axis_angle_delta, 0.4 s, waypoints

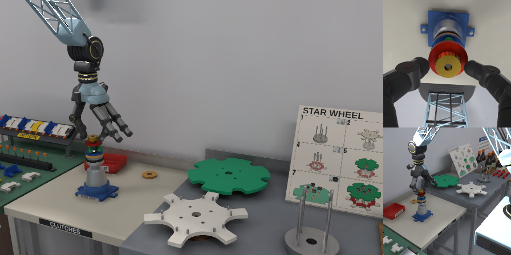R 670 40 216, 0 0 -100, 1 -100 0, 46, tips 0 -36 176, 30 122 160, 0 33 177, -30 122 159. Base. Camera -260 -703 595, 88 37 -29, 39 -92 1

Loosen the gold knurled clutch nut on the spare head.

position: 0.0 0.0 0.0; rotation: 0.00 0.00 -1.00 46.2; gripper: 4.6; thumb: 0.0 0.0 0.0; index: 0.0 0.4 -0.4; middle: 0.0 0.0 0.0; ring: 0.0 0.4 -0.3
base: -0.1 0.0 0.0
